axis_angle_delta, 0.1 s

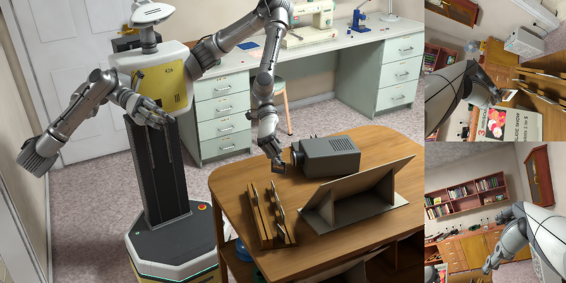R 572 -138 413, 63 63 -46, 78 -46 43, 104, tips 9 -10 133, 25 112 135, 7 113 135, -11 113 131. L 695 172 210, 49 25 -84, -60 79 -11, 0, tips 17 -44 134, 18 -58 135, 7 -49 68, -11 -47 61. Base. Camera 1604 -479 955, -78 36 -51, 46 88 -8

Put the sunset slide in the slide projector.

right position: 0.0 0.1 0.0; rotation: -0.68 -0.38 -0.63 0.1
left position: -2.5 3.3 0.0; rotation: 0.05 0.02 1.00 9.4; gripper: 0.0; thumb: 0.1 -1.0 -0.3; index: 0.2 1.1 -0.4; middle: 0.0 0.0 0.0; ring: 0.0 0.1 0.0
base: 0.0 0.0 0.0
